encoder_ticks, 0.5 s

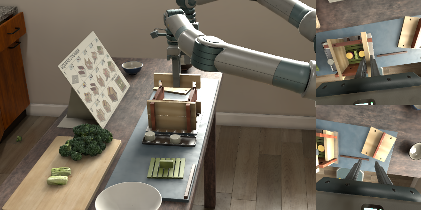R joints 115 42 -108 91 -72 89 46, 643 -287 164, 0 0 -100, 0 -100 0, 50. L joints 103 3 -93 70 103 -92 -113, 655 -68 147, 0 0 -100, -1 -100 0, 13. Torso joints 624. Base. Camera 303 1793 976, 20 -88 -44, -98 -20 -5
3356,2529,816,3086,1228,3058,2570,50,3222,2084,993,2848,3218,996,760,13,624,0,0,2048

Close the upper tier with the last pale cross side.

3356,2528,816,3084,1229,3058,2569,50,3200,2087,971,2862,3205,1026,766,0,624,0,0,2048
